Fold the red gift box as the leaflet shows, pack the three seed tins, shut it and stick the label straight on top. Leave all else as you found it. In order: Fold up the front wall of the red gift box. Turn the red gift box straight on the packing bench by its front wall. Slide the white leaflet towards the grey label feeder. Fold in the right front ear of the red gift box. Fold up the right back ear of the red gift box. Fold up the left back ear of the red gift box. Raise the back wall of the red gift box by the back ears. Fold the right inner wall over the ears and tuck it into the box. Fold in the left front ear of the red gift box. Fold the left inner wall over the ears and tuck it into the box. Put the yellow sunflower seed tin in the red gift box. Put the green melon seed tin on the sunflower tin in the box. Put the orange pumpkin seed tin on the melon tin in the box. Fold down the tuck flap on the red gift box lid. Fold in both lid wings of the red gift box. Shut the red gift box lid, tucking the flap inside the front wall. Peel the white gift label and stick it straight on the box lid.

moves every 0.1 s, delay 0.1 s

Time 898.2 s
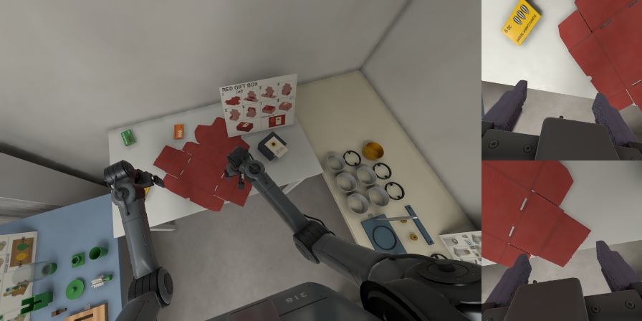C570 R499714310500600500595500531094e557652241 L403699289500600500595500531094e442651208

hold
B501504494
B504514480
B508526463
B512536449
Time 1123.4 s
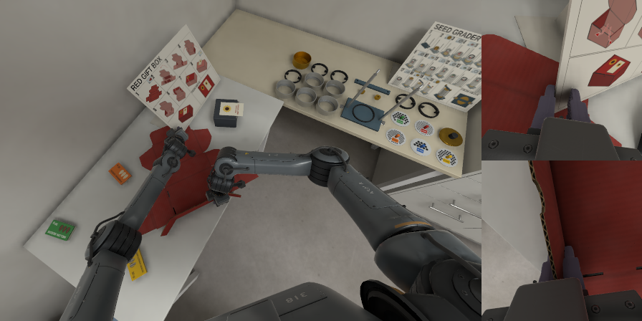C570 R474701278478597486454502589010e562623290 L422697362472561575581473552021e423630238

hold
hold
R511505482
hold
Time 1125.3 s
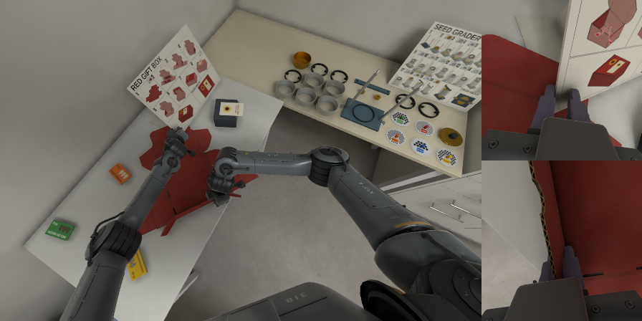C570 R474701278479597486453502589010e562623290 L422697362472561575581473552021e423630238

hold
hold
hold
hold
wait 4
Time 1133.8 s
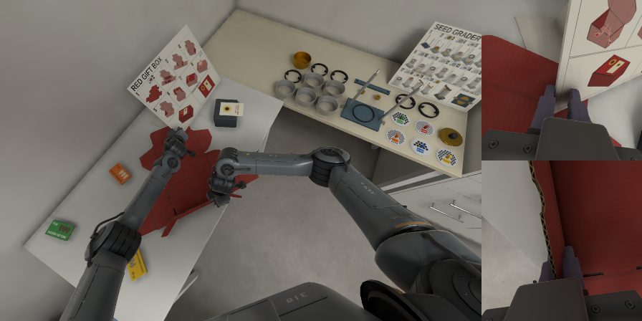C570 R475701277478597486453502588010e563623290 L422697362473561575581473552022e423630237

hold
hold
hold
hold
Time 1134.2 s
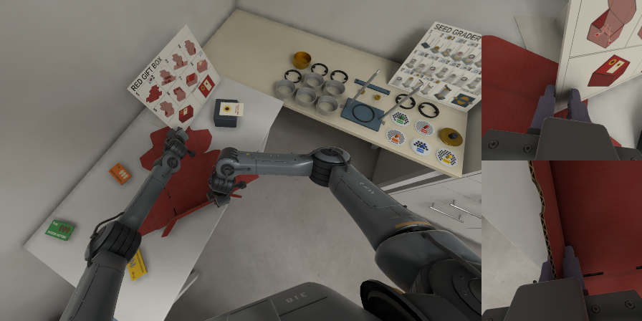C570 R475701277478597487453502589010e563623290 L422697362473560575581473552022e423630237

hold
hold
hold
hold
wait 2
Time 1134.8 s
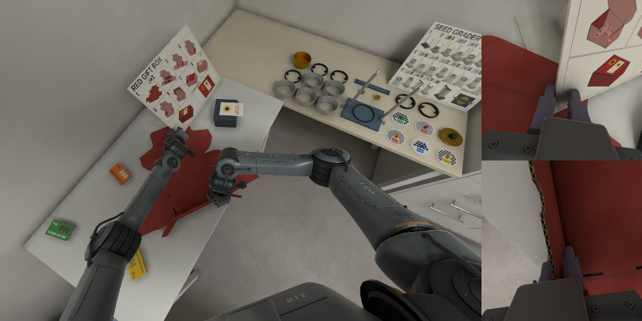C570 R475701277478597486453502588010e563623290 L422697362473561575581473552022e423630237

hold
hold
hold
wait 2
R511505480
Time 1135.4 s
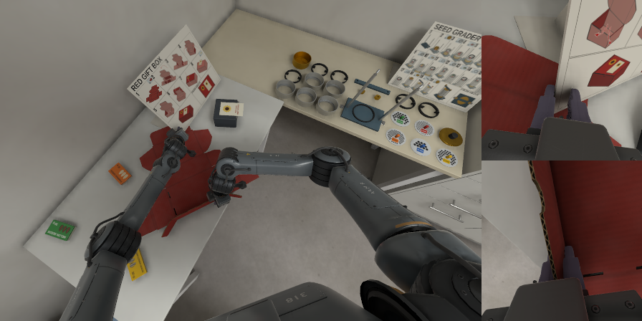C570 R475701277478597486453502588010e563623290 L422697362473561575581473552022e423630237

hold
hold
hold
hold
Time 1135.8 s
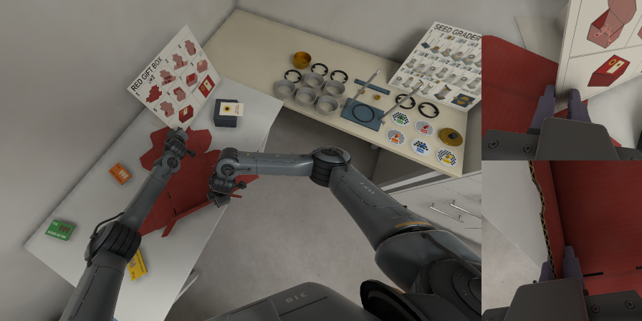C570 R475701277478597486453502588010e563623290 L422697361473561575581473552022e423630237

hold
hold
hold
hold
hold
hold
hold
hold
hold
hold
hold
R512506480
hold
hold
hold
hold
hold
hold
hold
hold
hold
hold
hold
hold
hold
R512505479
hold
L487507505
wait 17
R512506478
hold
hold
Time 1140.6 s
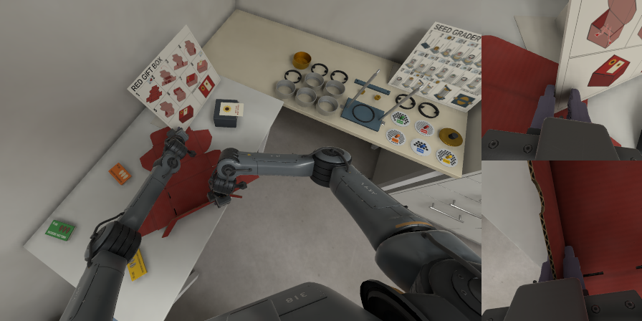C570 R475701277478597487453501588010e564623290 L422697361473561575581473552022e423630237

hold
hold
L488507505
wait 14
R512505478
hold
hold
hold
hold
hold
hold
R512506477
hold
hold
hold
hold
hold
hold
hold
R513506477
hold
hold
hold
hold
hold
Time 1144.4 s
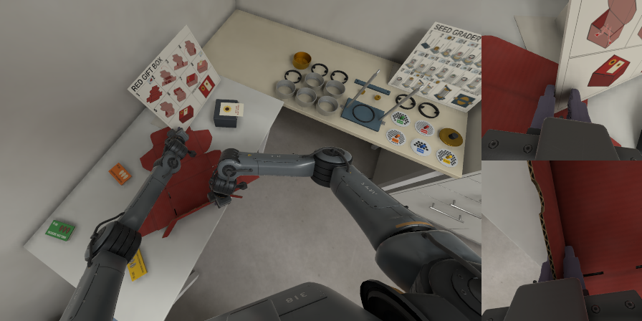C570 R476701277477597487453501588011e564623290 L422697361473561575581473552022e423630237

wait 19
R513506476
hold
hold
hold
hold
hold
hold
hold
hold
hold
hold
hold
hold
hold
hold
hold
R513507476
hold
hold
hold
hold
hold
hold
hold
R513506476
hold
hold
hold
hold
hold
hold
hold
hold
hold
hold
hold
hold
hold
hold
hold
hold
hold
